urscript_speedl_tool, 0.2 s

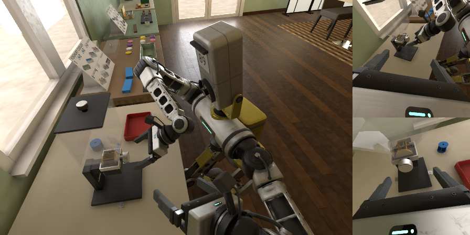R -179 534 398, -84 53 -11, -13 0 99, 110. L -14 396 189, -59 42 69, 80 42 43, 110. Base. Camera 700, -4 68 73, 100 7 0

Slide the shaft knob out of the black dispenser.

speedl(in_tool([0.010, -0.008, 0.016, 0.00, 0.02, 0.01]), a=5) # right
rq_move(0) # right
speedl(in_tool([0.000, 0.000, 0.000, 0.00, 0.00, 0.00]), a=5) # left
rq_move(0) # left
set_base([0.000, 0.000, 0.00])
